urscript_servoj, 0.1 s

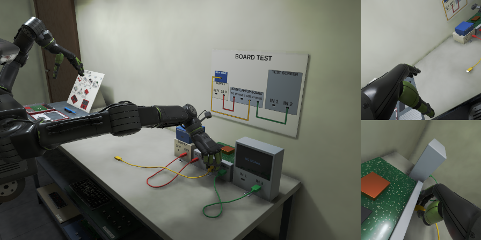R joints 104 38 -122 55 -106 85 -72, 609 -476 49, 7 -4 -100, 1 -100 4, 9, tips 9 35 123, 27 56 124, 5 62 126, -9 40 60, -20 38 54. L joints 142 41 -80 111 108 -104 73, 330 131 360, 0 0 -100, -100 0 0, 96, tips 15 12 123, 21 -106 124, 4 -106 125, -13 -107 122, -28 -104 102. Torso joints 326. Base. Camera -60 -1048 521, 63 71 -31, 75 -67 0
servoj([1.8225, 0.6600, -2.1269, 0.9525, -1.8566, 1.4874, -1.2593]) # right
rq_move(230) # right
set_thumb([0.009, 0.035, 0.123]) # right
set_index([0.027, 0.056, 0.124]) # right
set_middle([0.005, 0.062, 0.126]) # right
set_ring([-0.009, 0.040, 0.060]) # right
set_little([-0.020, 0.038, 0.054]) # right
servoj([2.4724, 0.7188, -1.3949, 1.9412, 1.8833, -1.8156, 1.2780]) # left
rq_move(0) # left
set_thumb([0.015, 0.012, 0.123]) # left
set_index([0.021, -0.106, 0.124]) # left
set_middle([0.004, -0.106, 0.125]) # left
set_ring([-0.013, -0.107, 0.122]) # left
set_little([-0.028, -0.104, 0.102]) # left
set_torso([0.326])
set_base([0.000, 0.000, 0.0000])

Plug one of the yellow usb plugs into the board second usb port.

servoj([1.8055, 0.6211, -2.1149, 0.8992, -1.8470, 1.4709, -1.2765]) # right
rq_move(255) # right
set_thumb([0.021, 0.074, 0.100]) # right
set_index([0.019, 0.036, 0.114]) # right
set_middle([0.005, 0.039, 0.113]) # right
set_ring([-0.009, 0.040, 0.061]) # right
set_little([-0.020, 0.039, 0.054]) # right
servoj([2.4697, 0.7210, -1.3961, 1.9402, 1.8810, -1.8144, 1.2745]) # left
